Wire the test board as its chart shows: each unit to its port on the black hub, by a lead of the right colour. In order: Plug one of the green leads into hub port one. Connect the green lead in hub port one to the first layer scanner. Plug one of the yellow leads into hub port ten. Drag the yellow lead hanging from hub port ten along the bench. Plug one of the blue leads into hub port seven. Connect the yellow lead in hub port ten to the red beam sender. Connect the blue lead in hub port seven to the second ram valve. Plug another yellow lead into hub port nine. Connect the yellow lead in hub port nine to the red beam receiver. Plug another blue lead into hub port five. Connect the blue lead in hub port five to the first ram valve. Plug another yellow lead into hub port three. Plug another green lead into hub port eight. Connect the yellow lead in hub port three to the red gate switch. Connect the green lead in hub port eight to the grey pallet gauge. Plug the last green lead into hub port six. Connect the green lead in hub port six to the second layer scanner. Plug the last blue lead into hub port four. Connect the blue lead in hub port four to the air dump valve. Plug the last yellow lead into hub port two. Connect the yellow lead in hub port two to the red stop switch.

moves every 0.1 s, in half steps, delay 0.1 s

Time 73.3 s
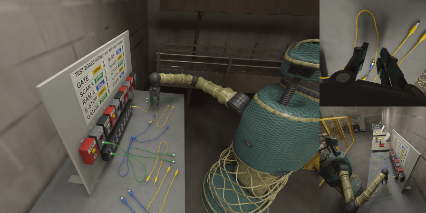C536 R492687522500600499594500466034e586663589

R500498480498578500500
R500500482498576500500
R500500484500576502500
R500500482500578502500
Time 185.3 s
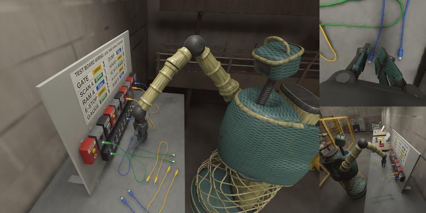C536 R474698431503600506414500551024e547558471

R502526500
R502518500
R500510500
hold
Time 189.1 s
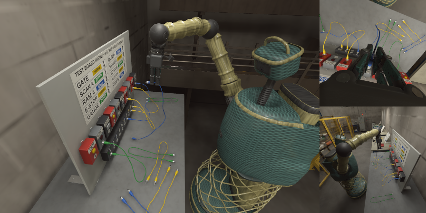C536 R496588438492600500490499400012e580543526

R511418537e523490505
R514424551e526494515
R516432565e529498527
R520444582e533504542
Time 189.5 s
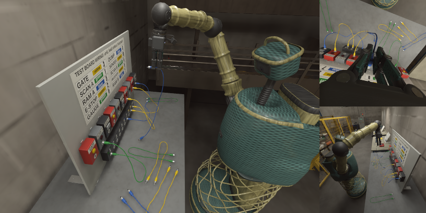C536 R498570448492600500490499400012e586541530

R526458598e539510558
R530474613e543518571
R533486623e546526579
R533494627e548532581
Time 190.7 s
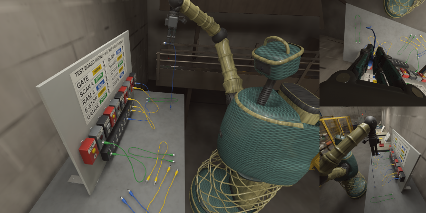C536 R519562526492600499490499400012e616565577

R515516540
R506512515
hold
hold
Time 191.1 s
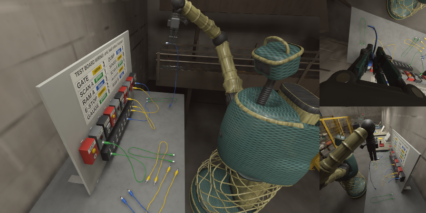C536 R522565534493600500490499400012e618569581

hold
hold
R502516500
R505538495
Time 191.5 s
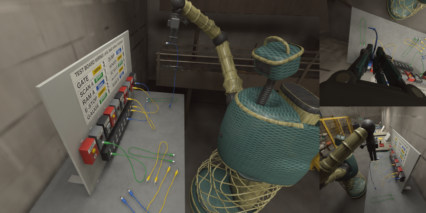C536 R522566534493600500490500401012e619569581

R503562475
R498578452e496522515
R491588427e485516508
R487594411e478504499
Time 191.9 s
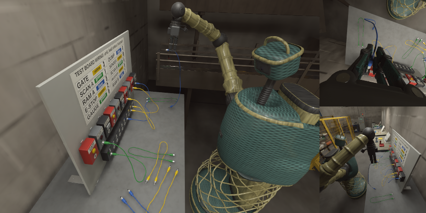C536 R522581527492600501490500401012e618573584

R487596405e473496491
R486594403e466492486
R484592403e459488481
R484590403e455482475
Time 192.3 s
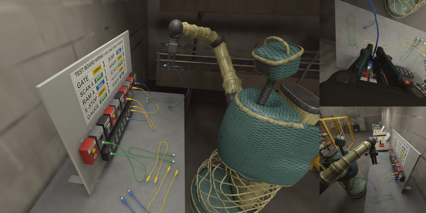C536 R519602506493600501490501401012e611571580

R482592401e448480468
R480592402e441480461
R480590400e434478454
R478588400e427478446
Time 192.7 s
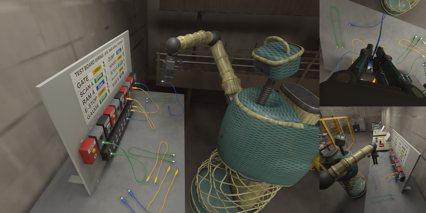C536 R515622485493600501490501401012e598565571

R476588400e422480441
R472588401e419484433
R468586401e414488426
R462586404e410496422
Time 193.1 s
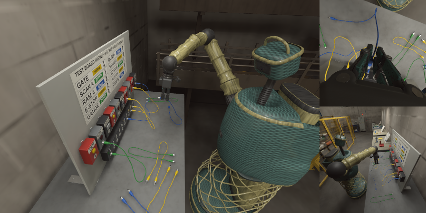C536 R509642463493600501490501401012e579561555

R449586409e406504419
R436584419e406514419
R417578433e408526424
R401572451e411540434
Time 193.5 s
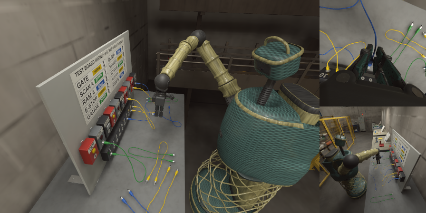C536 R497661444493600501490501401012e559564537

R388568471e419548447
R382564488e428554456
R389556499e440554467
R404548506e450548474
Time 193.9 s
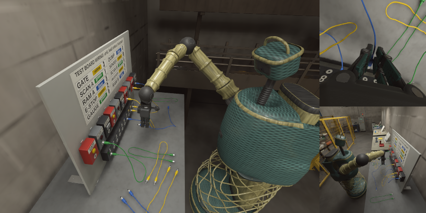C536 R473675439494600501490500401012e542576527

R430536506e464536482
R454526504
R476512503
hold
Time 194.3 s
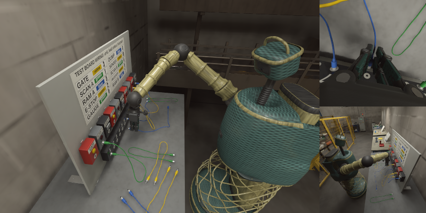C536 R459683440493600500490500401012e536582524

R500498500
hold
hold
R485498496
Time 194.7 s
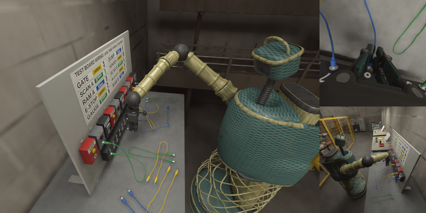C536 R459683440492600500490500401012e537581524

R473496491
R473498493
R480498498
R482498502
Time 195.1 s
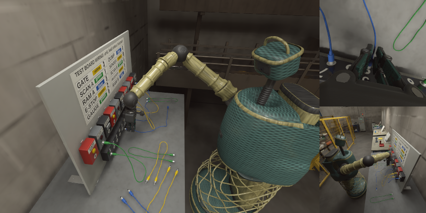C536 R454682439493600501490500401012e534583521

R482500502
R480500502e492512499
R478500503e492514499
R480502502
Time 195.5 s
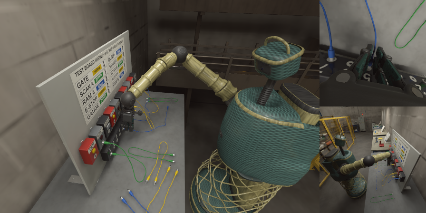C536 R451682439494600501490500401012e533585520

hold
hold
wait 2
R496500498
R502500498
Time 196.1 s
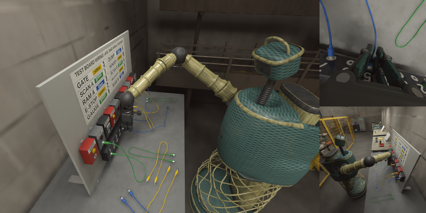C536 R451682439494600501490500401012e533585520

R504498498
hold
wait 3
R502498500
hold
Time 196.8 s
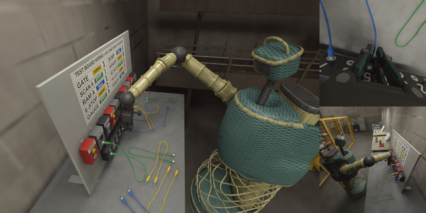C536 R451682440493600500490500401012e533584521

hold
hold
R500498500
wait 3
R500500500500500500521
hold
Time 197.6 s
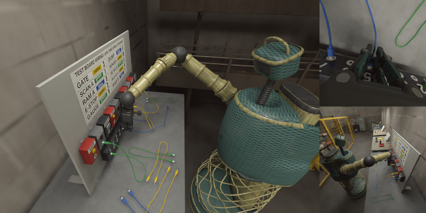C536 R451682440493600500490500400013e533585521

hold
hold
hold
hold
R510482501
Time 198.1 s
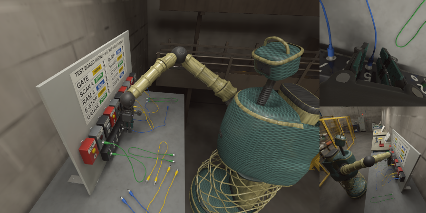C536 R451682440493600500490500401034e533585521

R523462503
R540440513e535464526
R555428526500504500500e549456540
R568424542500516498500e563450551
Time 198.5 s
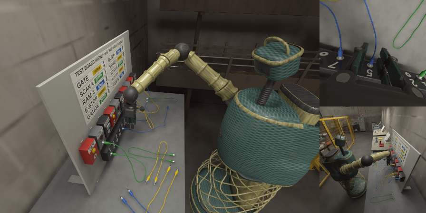C536 R459671443492600500489500401034e541577526

R577426555500530496500e573446556
R581440567500542496500e579450557
R580458575499552494500e581456557
R574478582499558494500e579466557
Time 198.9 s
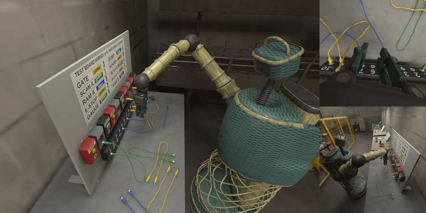C536 R476658457494600501460499409034e559566539

R573492586499560494500e577474557
R569506590497560494500e578482559
R565516591497560494500e576490559
R563526591497560494500e571496558
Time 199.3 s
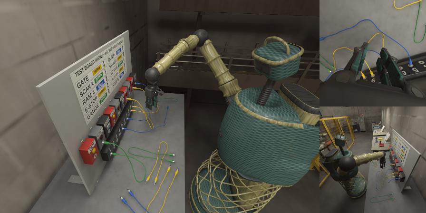C536 R491658477498600500423499436034e576562553

R559534592498562496500e571502554
R555540592498562496500e569506552
R553546590498560496500e565510551
R549550589498556498500e562512547
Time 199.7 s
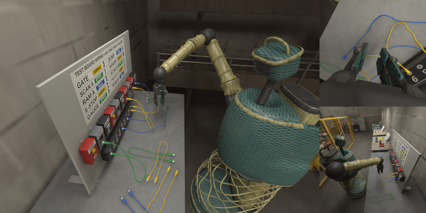C536 R504667497500600497403499477034e592563565

R549554589498552498500e562516547
R549558593498542498500e562526549
R549562593500530500500e561534551
R547562585500516500500e554538550
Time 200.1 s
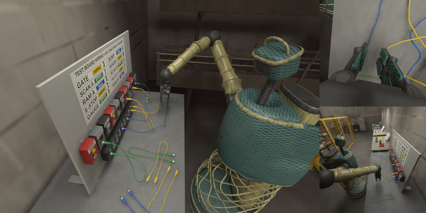C536 R514680518499600495400499510034e606569577

R541558574e543536543
R528548549e525528527
R517536524e508516513
R507520509e498506504
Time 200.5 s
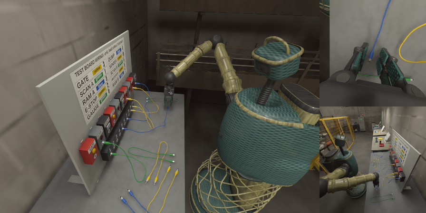C536 R521691529499600494401499512034e613576585

Re496500498
R500500500502500500500
hold
R500502500500500500490
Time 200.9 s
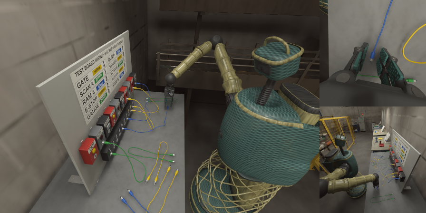C536 R521692530499600495401499512034e612576585

R494518501
R490536501502498500500e472510499
R492540499
R498536498
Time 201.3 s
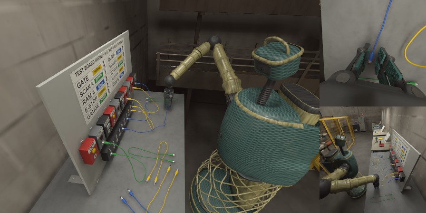C536 R519699530499600496401500511024e607578584

R502526500
R502518500
hold
R500502498
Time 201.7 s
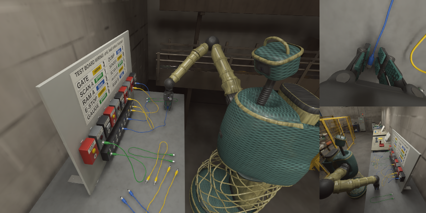C536 R520703530499600496401499511024e605578584

hold
R500502498498500500490
R500502498498500500490
R500504498498500500490
R500502500500500500486
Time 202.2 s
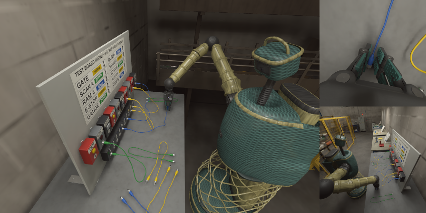C536 R520703530499600496401499511013e605578584

hold
hold
hold
hold
R497486492e504502503
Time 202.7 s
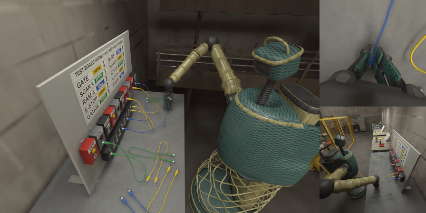C536 R520703530499600496401499511012e605578584

R492468483
R483448462
R474438437500498500500e476464465
R466436416500492500500e459464457
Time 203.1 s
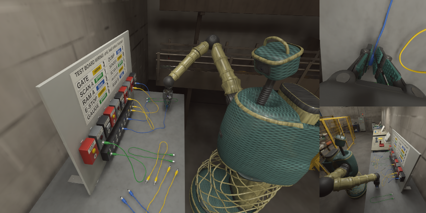C536 R516693522499600496401499510012e603573579

R460438406500484500500e448466452
R458442400498474500500e444472450
R459446398498464498500e442480453
R459448398498456498500e440486455
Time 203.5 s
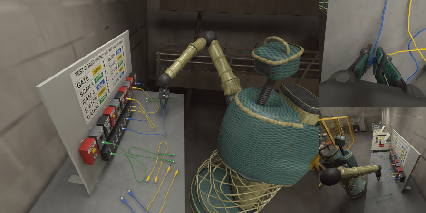C536 R508680500500600497400500491012e590566568

R458450400498450500500e440492455
R458454400498448500500e438494453
R459456398498448500500e437496449
R459456396498450500500e437498445
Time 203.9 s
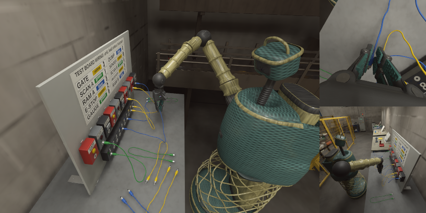C536 R499669478502600497411500454012e576564556

R458458398498450500500e437502443
R456460399498450500500e436504439
R455462397498448500500e436506435
R455462397498448500500e436508433
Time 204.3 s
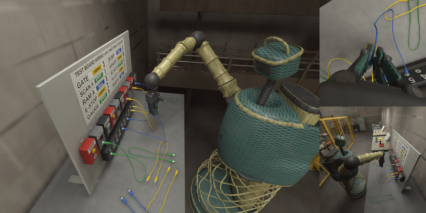C536 R489660455504600498436501424012e562564541

R455464397500450502500e437512429
R454468399500450502500e439514427
R451470397498452500500e440518421
R447470396498458500500e441518414
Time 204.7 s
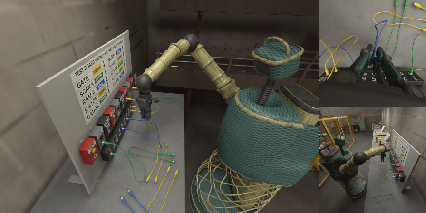C536 R479652432504600499469501405012e548567524

R445474394500464502500e445520408
R441478394500474502500e450522401
R437482397498486502500e453524397
R435488409498494502500e458526402
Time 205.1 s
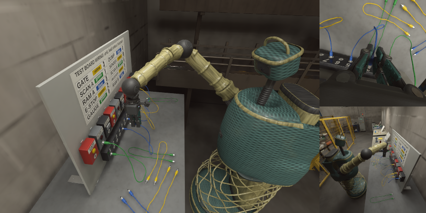C536 R466647408505600500489501401012e536572502

R435494425e463530412
R442500455
R457502481
R477502497
